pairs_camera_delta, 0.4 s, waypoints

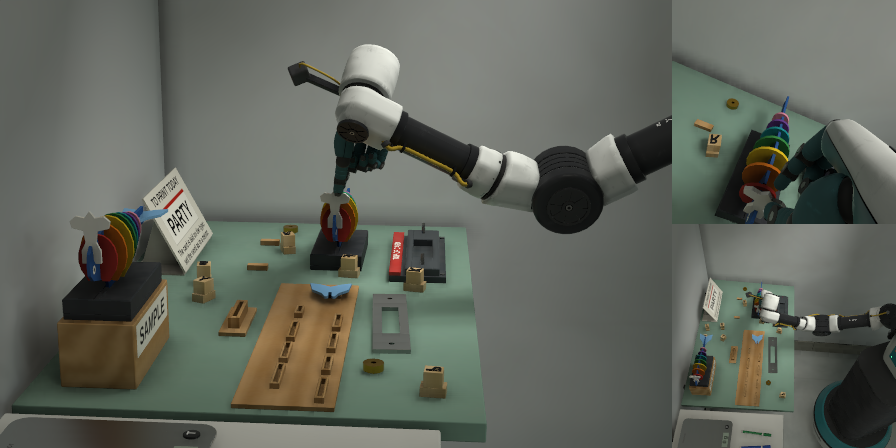R 8 -60 1692, -23 90 36, 20 -32 93, 4, tips 15 33 124, 16 61 125, 6 44 74, -10 40 66, -22 40 59. Base. Camera 1326, 0 -96 -26

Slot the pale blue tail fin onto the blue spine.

position x=-1 y=-21 z=-17 rotation rx=+2.7 ry=-7.9 rz=-6.8 grip=+40 thumb thumb_x=+0 thumb_y=-27 thumb_z=+0 index index_x=-1 index_y=+27 index_z=+0 middle middle_x=+0 middle_y=+0 middle_z=+0 ring ring_x=+0 ring_y=+0 ring_z=+0 little little_x=+1 little_y=+0 little_z=+1 | base forward=+0 left=+0 turn_left=+0.0
